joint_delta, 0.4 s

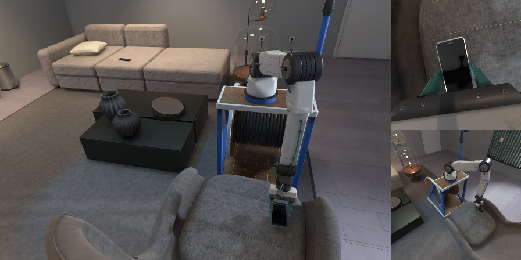R joints -18 66 113 19 -19 0, 743 110 522, 34 -1 -94, -2 -100 0, 65. Camera 1518 -34 1491, -79 -24 -57, -25 97 -5

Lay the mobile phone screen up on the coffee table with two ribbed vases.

R508479515503506493490
